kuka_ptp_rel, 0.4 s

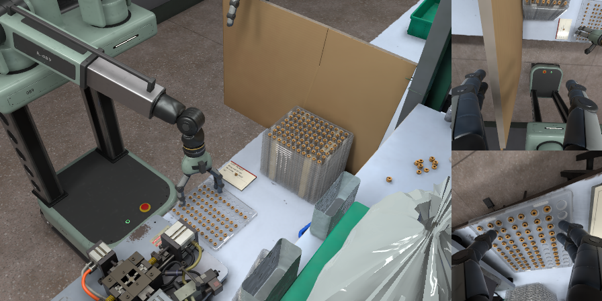R joints -17 73 178 -11 -65 -50, 643 -28 24, 19 -12 -97, 33 94 -5, 101, tips 0 -59 145, 12 59 147, -12 58 147. L joints 18 115 128 0 -115 72, 522 323 425, 0 0 -100, 0 -100 0, 126, tips 0 75 145, 12 -74 147, -12 -74 147. Torso joints 678. Camera 1249 -600 1034, -47 53 -71, 75 66 -1

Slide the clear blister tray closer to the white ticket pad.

R: PTP_REL {A1 -0.12, A2 -0.05, A3 -3.4, A4 -0.02, A5 0.03, A6 0.13}
R: GRIP(100.3)
